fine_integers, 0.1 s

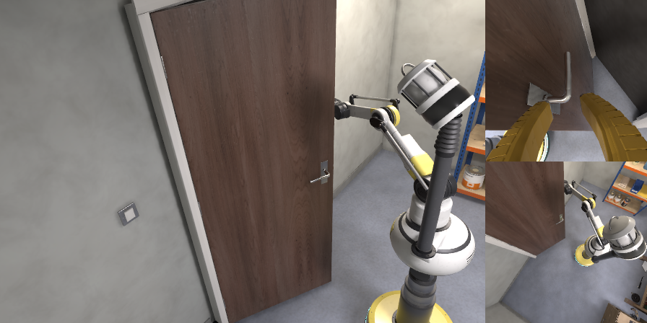R 711 -184 1097, 0 64 -77, 94 -27 -22, 41. Camera -260 1314 2232, 61 -57 -56, -73 -67 -13
71069,-18406,109659,-20792,-14363,-5161,4050

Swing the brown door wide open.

70071,-15870,109758,-20763,-14340,-5271,4000
